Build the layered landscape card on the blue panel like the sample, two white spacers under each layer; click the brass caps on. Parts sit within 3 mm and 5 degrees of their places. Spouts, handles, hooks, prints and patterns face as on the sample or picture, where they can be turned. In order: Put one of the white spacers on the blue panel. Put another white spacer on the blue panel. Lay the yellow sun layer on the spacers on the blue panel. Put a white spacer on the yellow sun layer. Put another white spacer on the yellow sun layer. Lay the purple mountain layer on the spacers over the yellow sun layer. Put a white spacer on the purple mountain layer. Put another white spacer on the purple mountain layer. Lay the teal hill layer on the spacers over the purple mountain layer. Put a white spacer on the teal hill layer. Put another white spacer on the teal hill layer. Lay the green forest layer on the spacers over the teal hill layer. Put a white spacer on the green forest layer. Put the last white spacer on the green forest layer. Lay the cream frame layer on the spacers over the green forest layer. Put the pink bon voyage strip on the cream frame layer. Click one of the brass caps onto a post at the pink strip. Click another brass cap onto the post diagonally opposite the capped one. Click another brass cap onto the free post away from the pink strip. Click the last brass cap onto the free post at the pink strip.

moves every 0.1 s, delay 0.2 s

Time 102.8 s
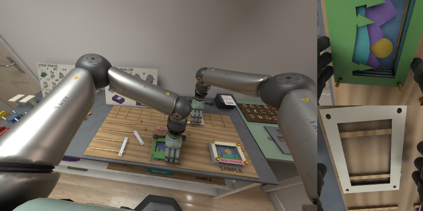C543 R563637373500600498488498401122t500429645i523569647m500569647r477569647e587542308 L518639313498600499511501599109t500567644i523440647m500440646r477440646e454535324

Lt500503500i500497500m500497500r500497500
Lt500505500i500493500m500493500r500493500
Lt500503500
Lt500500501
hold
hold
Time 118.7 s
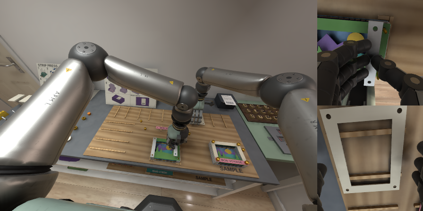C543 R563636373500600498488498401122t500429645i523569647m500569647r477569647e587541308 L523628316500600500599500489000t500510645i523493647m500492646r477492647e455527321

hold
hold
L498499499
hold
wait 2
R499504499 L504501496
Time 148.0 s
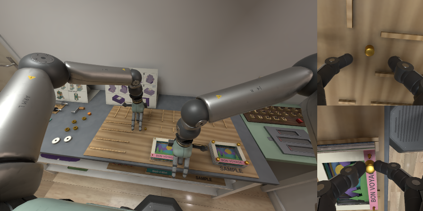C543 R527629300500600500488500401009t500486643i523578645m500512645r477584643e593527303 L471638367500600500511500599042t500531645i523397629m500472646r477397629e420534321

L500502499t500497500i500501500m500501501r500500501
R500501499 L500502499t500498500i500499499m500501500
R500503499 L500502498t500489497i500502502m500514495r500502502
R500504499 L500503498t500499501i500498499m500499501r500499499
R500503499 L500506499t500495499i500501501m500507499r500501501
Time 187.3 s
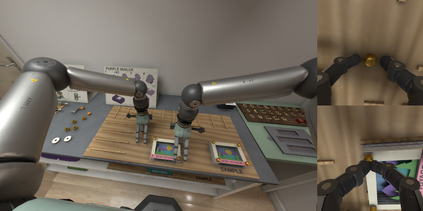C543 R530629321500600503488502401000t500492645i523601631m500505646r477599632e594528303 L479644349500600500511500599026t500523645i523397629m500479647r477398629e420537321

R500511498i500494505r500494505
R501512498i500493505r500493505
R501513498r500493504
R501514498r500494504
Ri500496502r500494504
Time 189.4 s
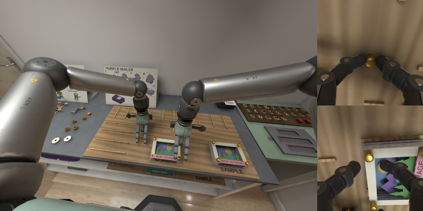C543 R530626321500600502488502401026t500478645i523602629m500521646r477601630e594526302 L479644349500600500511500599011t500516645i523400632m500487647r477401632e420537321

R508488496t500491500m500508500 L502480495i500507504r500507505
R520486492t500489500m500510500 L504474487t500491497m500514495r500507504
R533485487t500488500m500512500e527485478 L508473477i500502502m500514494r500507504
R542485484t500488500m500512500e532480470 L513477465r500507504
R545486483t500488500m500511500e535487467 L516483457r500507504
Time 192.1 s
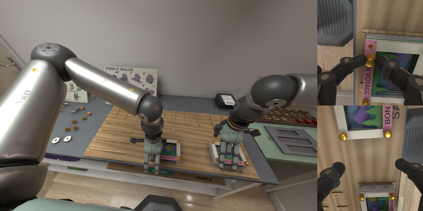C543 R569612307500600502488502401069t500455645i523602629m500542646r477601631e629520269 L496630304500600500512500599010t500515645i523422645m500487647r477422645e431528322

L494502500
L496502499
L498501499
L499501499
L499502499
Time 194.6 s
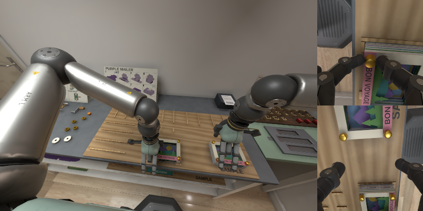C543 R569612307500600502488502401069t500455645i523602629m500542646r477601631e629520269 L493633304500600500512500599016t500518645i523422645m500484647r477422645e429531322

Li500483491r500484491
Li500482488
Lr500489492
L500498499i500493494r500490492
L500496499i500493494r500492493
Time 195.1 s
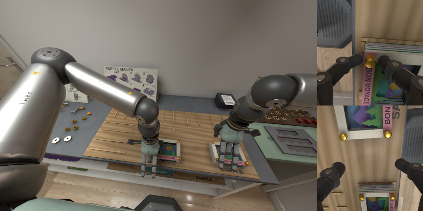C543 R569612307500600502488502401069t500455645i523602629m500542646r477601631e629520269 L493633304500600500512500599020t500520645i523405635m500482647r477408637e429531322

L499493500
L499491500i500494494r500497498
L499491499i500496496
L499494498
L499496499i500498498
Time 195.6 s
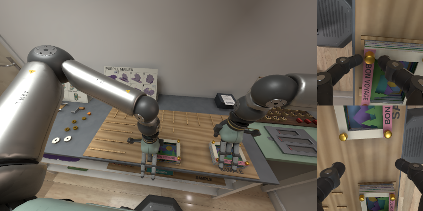C543 R569612307500600502488502401069t500455645i523602629m500542646r477601631e629520269 L493630304500600500512500599020t500520645i523401632m500482647r477398629e428528322

hold
hold
L500500498t500499500i500496496m500502500
L501500498t500495500m500505500
L501500498m500506500
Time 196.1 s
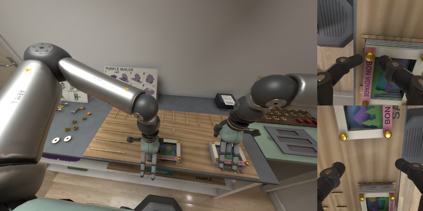C543 R569612307500600502488502401069t500455645i523602629m500542646r477601631e629520269 L493629304500600500512500599020t500520645i523402633m500482647r477398629e428528321

Lt500495500m500506500
L499500499t500495500m500506500
Lt500495500m500506500
L499501499t500495500m500506500
Lt500495500m500505500
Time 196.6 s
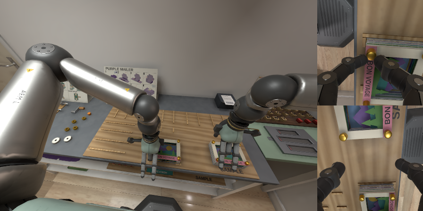C543 R569612307500600502488502401069t500455645i523602629m500542646r477601631e629520269 L494629304500600500512500599006t500514645i523402633m500490647r477398629e429528322

L500501499t500495500
L499502499t500498499m500505498
L499504499t500494498i500497498m500510496r500502502
L499506500t500496498i500499500m500507497r500504504
L499508500t500493497i500501501m500511495r500505504
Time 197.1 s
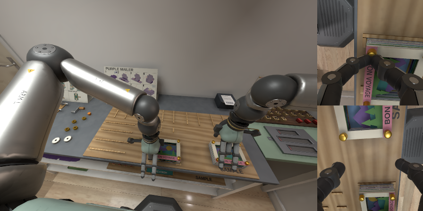C543 R569612307500600502488502401069t500455645i523602629m500542646r477601631e629520269 L494630303500600500512500599000t500509645i523402633m500495647r477398630e429529322

L499510500t500490495i500505504m500516492r500506505
L499511500i500506505r500506505
L499512500i500506505r500506505
L499513500i500505504m500515494r500506505
L499514500
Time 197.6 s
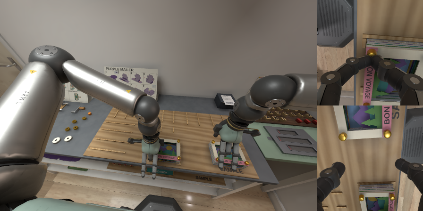C543 R569613307500600502488502401069t500455645i523602629m500542646r477601631e629521270 L494631304500600500512500599000t500509644i523407637m500496645r477406636e429530323

hold
Li500502501r500501501
hold
hold
L499505499t500494498i500497498m500511497r500498499
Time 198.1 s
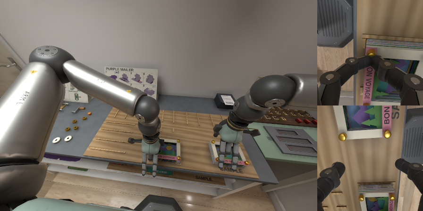C543 R569613307500600502488502401069t500455645i523602629m500542646r477601631e629521270 L494631305500600500512500599000t500509644i523413641m500495644r477412641e429530323

L498496500t500511501i500493495m500491502r500494496
L496490501t500527502i500487491m500469503r500488491
L492485501t500532501m500462501
L479482505t500527500
L466481511t500517499e462479482
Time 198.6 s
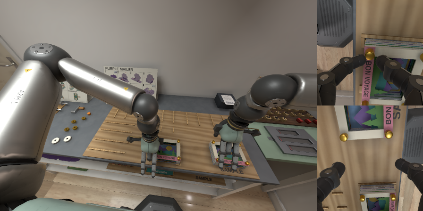C543 R569612306500600502488502401069t500455645i523602629m500542646r477601631e629520269 L492627304500600500512500599038t500528646i523407637m500473648r477403634e426527320

L459482515i500496496r500496496e456476476
L457483516i500496496e453487475
L457483517r500496496e453497475
L457483517i500494495r500497498e456498473
L460485515i500494495e466491472
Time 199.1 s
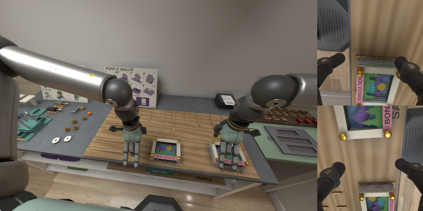C543 R569612307500600502488502401069t500455645i523602629m500542646r477601631e629520269 L474618312500600500512500599069t500544645i523403634m500457647r477401632e407520311

L465487513500500500500r500497497e473491474
L476493509e483498484
L487499505
L495501502
hold
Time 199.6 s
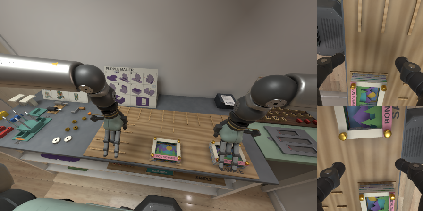C543 R569612307500600502488502401069t500455645i523602629m500542646r477601631e629520269 L456612319501600499512501599070t500544645i523398629m500457647r477398629e389517297

hold
L500500498
hold
hold
hold
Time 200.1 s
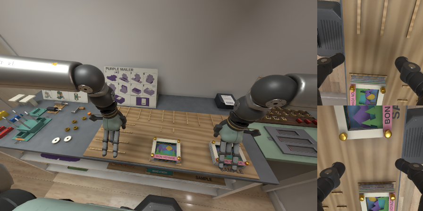C543 R569612307500600502488502401069t500455645i523602629m500542646r477601631e629520269 L455613319500600500512500599070t500544645i523397629m500457647r477398629e388518297

L501499498
hold
hold
hold
hold
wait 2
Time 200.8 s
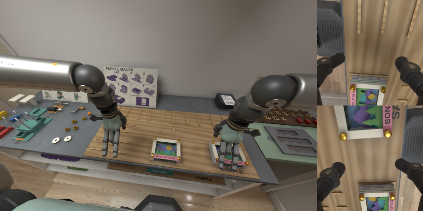C543 R569612307500600502488502401069t500455645i523602629m500542646r477601631e629520269 L455613319500600500512500599070t500544645i523397629m500457647r477398629e388518297

hold
hold
hold
hold
hold
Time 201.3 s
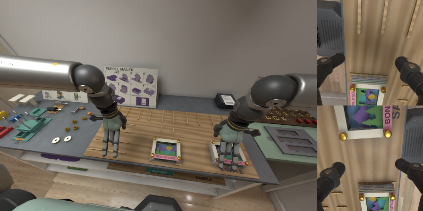C543 R569612307500600502488502401069t500455645i523602629m500542646r477601631e629520269 L455613319500600500512500599070t500544645i523397629m500457647r477398629e388518297

done
